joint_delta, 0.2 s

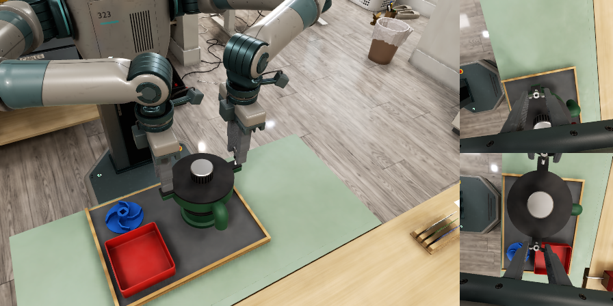R joints 103 24 -93 90 -78 92 -20, 638 -95 190, 0 0 -100, 100 -7 0, 35. L joints 109 23 -102 90 -73 86 151, 639 91 190, 0 0 -100, 100 -5 0, 35. Torso joints 585. Base. Camera 1121 -231 781, -59 37 -72, 49 87 5

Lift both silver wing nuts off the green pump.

R514519508549513507532491 L511525504506506514483491 B500500500
